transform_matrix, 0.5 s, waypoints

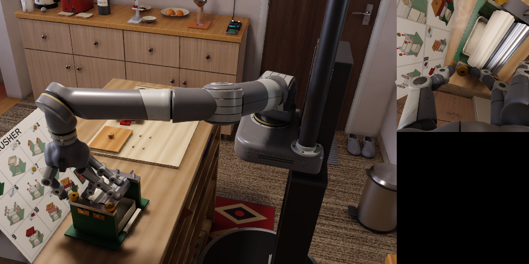R 548 505 146, 0 0 -100, -95 -31 0, 36, tips 0 -31 176, 30 122 159, 0 29 178, -30 123 158. Base. Camera 36 1229 877, 19 -82 -53, -97 -25 4
matrix: 0.308 -0.951 0.002 0.548 -0.951 -0.308 0.002 0.505 -0.002 -0.003 -1.000 0.146; gripper: 0.036; thumb: 0.000 -0.031 0.176; index: 0.030 0.122 0.159; middle: 0.000 0.029 0.178; ring: -0.030 0.123 0.158
base: 0.000 0.000 0.000

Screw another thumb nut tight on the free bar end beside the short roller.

matrix: 0.939 -0.343 -0.002 0.550 -0.343 -0.939 0.000 0.505 -0.002 0.000 -1.000 0.150; gripper: 0.037; index: 0.030 0.125 0.157; ring: -0.030 0.125 0.156
